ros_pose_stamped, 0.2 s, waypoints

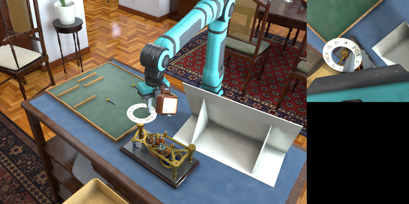R 721 4 150, 0 0 -100, -86 50 0, 22. Base. Camera 1415 454 820, -66 -43 -61, -56 83 3
pose: {position: {x: 0.7205, y: 0.0036, z: 0.1503}, orientation: {x: 0.498, y: -0.867, z: 0.001, w: 0.001}}
gripper: {position: 0.0218}
base: {forward: 0.0000, left: 0.0000, turn_left: 0.000}

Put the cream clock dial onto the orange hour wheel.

pose: {position: {x: 0.7510, y: 0.0870, z: 0.1537}, orientation: {x: 0.644, y: -0.765, z: 0.001, w: 0.001}}
gripper: {position: 0.0000}
base: {forward: -0.0005, left: -0.0005, turn_left: 0.000}
